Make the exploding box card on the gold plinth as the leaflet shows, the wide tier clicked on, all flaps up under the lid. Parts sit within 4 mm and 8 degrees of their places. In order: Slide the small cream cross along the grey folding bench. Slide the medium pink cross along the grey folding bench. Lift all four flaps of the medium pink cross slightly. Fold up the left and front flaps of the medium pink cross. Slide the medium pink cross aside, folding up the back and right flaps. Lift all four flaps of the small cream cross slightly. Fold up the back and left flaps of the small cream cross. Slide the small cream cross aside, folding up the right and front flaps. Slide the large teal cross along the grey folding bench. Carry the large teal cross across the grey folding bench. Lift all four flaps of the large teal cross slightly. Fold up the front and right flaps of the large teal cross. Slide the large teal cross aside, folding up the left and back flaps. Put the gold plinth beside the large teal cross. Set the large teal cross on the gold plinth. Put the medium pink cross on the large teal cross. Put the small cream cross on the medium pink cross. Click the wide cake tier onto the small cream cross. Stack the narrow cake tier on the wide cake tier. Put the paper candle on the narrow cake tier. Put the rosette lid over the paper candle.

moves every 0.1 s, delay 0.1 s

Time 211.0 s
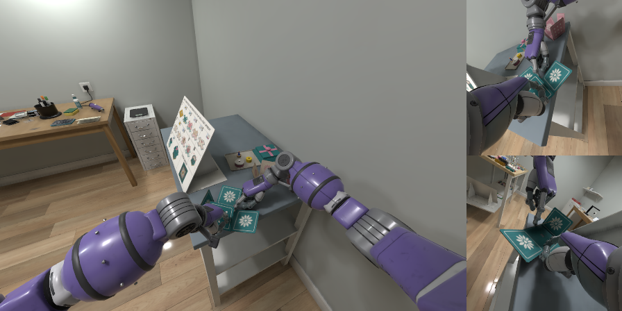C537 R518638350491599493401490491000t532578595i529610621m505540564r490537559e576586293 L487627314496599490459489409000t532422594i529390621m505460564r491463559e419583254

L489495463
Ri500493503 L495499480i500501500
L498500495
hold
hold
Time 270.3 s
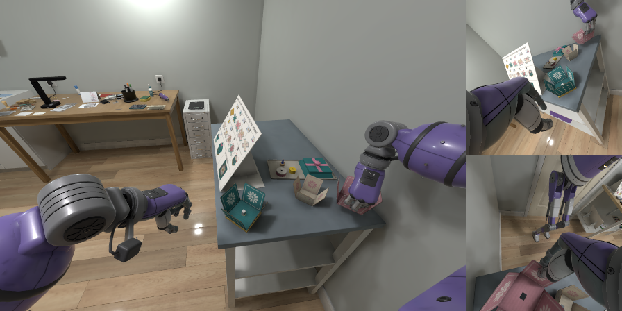C537 R599609333521595524448532421000t515540625i522551626m504553624r487551622e619546275 L470596308505600508448509415011t515472624i515435626m507457574r490460566e402578239

R500499500
hold
R498498500500501500500
R486487500501507501500
R472475500502514501500
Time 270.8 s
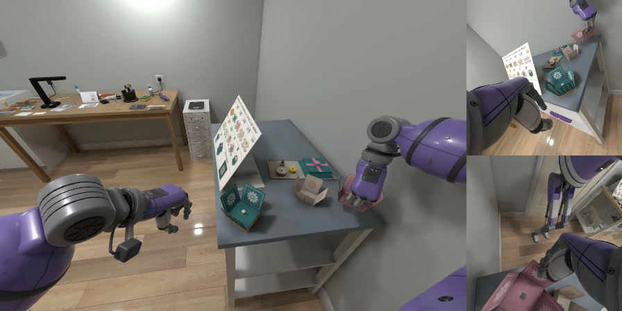C537 R599607333521595524447532421000t515540625i522551626m504552624r487551622e619545275 L470596308505600508448509415011t515472624i515435626m507457574r490460566e402578239

R463469500503518501500
R462470501502519501500
R461472503501519502500
R461474504501519502500
R460477504501519502500
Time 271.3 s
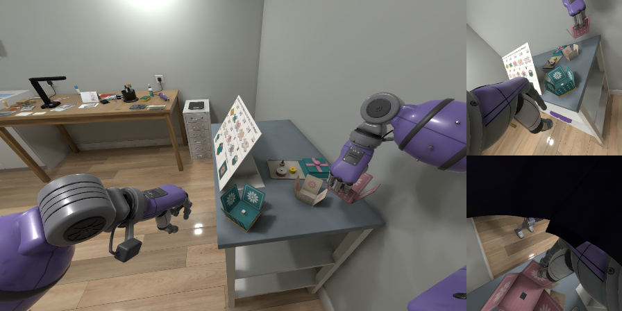C537 R580592334526594520425533443000t515540625i522551626m504552624r487551622e618546277 L470596308505600508448509415011t515472624i515435626m507457574r490460566e402578239

R460479505501519502500e487512517
R460481506501519502500
R459483507500519502500
R459486507500519501500
R458489508500519501500
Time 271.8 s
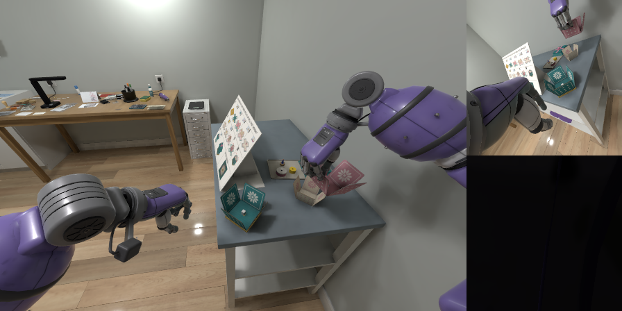C537 R560582336529595512409531471000t515540625i522551626m504552624r487551622e610553286 L470596308505600508448509415011t515472624i515435626m507457574r490460566e402578239

R458492508500519501500
R458495508499519502500
R457497509499519502500
R457500510499519501500
R457503510499519501500
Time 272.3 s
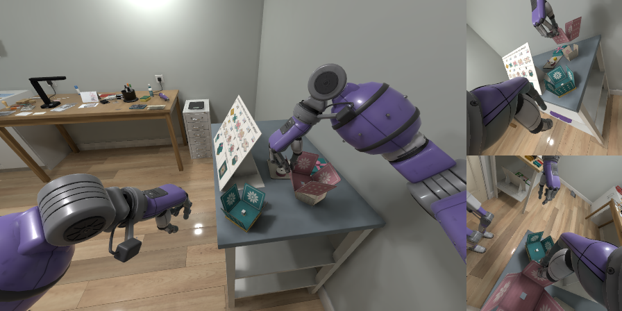C537 R538579340530596500405530502000t515540625i522551626m504552624r487551622e597558298 L470596308505600508448509415011t515472624i515435626m507457574r490460566e402578239

R457507510499519501500t500513496i498492497r501497499
R458510510499519501500
R458512511499519500500
R458516511499519500500
R457519511499519500500
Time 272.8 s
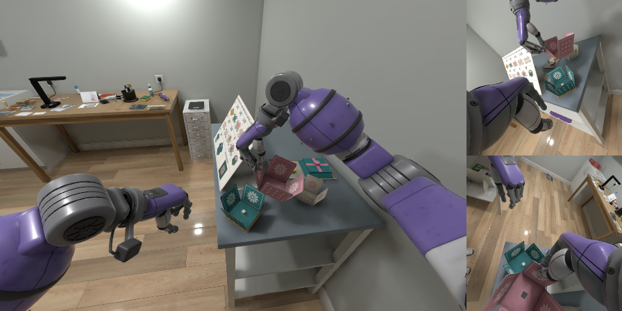C537 R516583345528595488411530533000t515539625i521551626m504552624r487550622e581562306 L470596308505600508448509415011t515472624i515435626m507457574r490460566e402578239

R458523511498518500500t501514495i500494498
R461524510498517500500
R475517507499511500500
hold
hold
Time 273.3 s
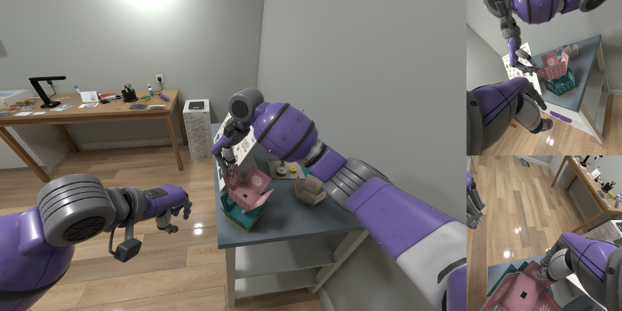C537 R499593349524595478423532554000t515540625i521551626m504552624r487550622e565567310 L470596308505600508448509415011t515472624i515435626m507457574r490460566e402578239

hold
R499511500498500498500
R498522500496501495500
R499527500496500496500
R500526500
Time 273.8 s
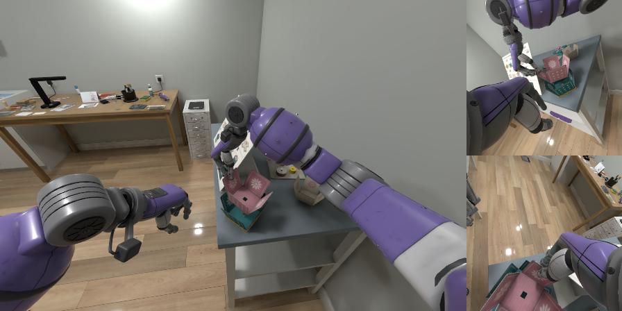C537 R499598349527593475424537554000t515539625i521551626m504552624r487550622e563568309 L470596308505600508448509415011t515472624i515435626m507457574r490460566e402578239

R501525500500500500500
R500524500
R499522501
R497519502
R494512504
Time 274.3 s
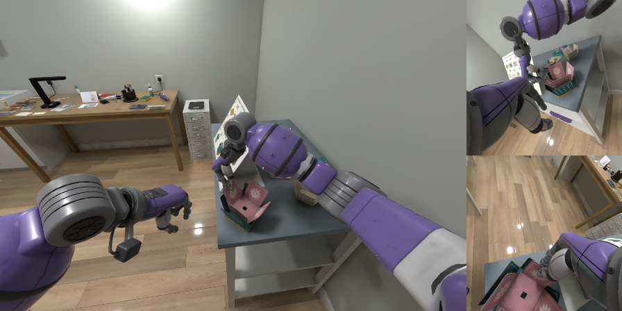C537 R499610349527593474424538554000t515539625i521551626m504552624r487550622e562572307 L470596308505600508448509415011t515472624i515435626m507457574r490460566e402578239

R492506506
R494501505
hold
R503500498
R506500496
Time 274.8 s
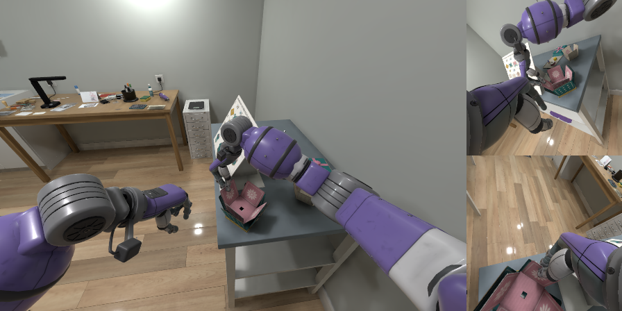C537 R496612351527593474424537554000t515539625i521551626m504552624r487550622e559573307 L470596308505600508448509415011t515472624i515435626m507457574r490460566e402578239

R505500496
hold
R500500500
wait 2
R500502501
R500503501
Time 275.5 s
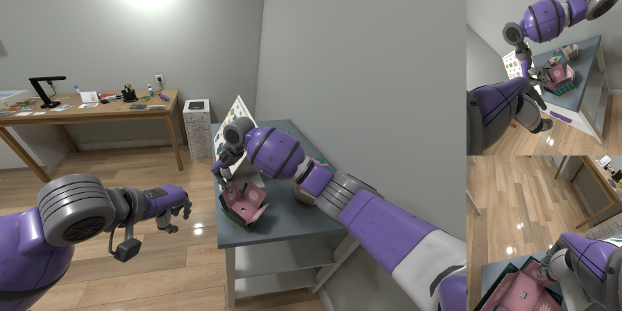C537 R498613350527593474424537554000t515539625i521551626m504552624r487550622e561574307 L470596308505600508448509415011t515472624i515435626m507457574r490460566e402578239

R500505500499499499500
R501504500t502513495r501496498
R500504499500500500500
R500504498
R501505499
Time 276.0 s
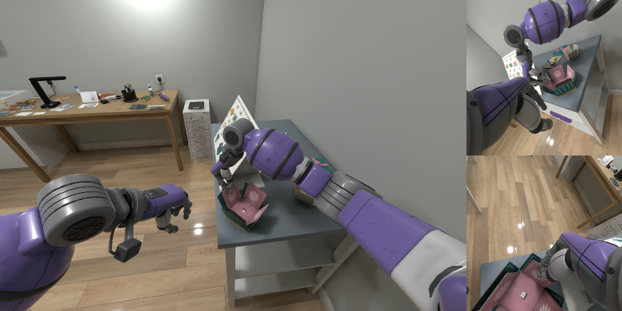C537 R498614350528592474424538553000t515539625i521551626m504552624r488550622e561574307 L470596308505600508448509415011t515472624i515435626m507457574r490460566e402578239

R503505501r500498499
R503508500501500501500
R502510498502500503500
R501510497503500504500
R502506498503500504500
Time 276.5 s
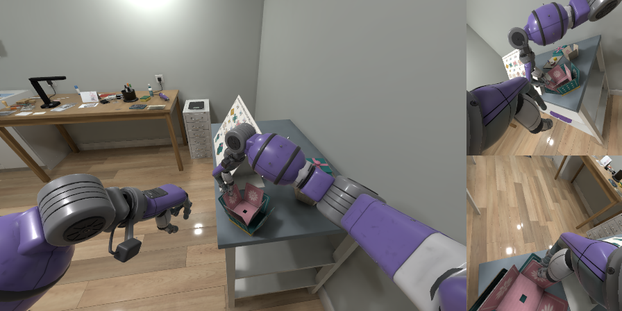C537 R498618349526593475424536554000t515539625i521551626m504552624r487550621e563576305 L470596308505600508448509415011t515472624i515435626m507457574r490460566e402578239

hold
hold
hold
R499495501499500499500
R498490501499500498500
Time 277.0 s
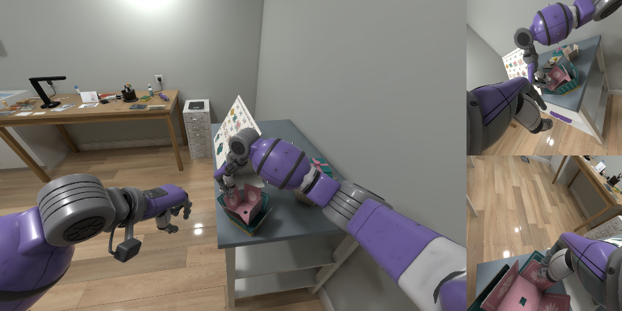C537 R499619349523595477422532555000t515539625i521551626m504552624r487550621e565578304 L470596308505600508448509415011t515472624i515435626m507457574r490460566e402578239

R497487501498500498500e495490508
R498487501498500497500
R498485502498500497500
R498482501498500498500
R499477501
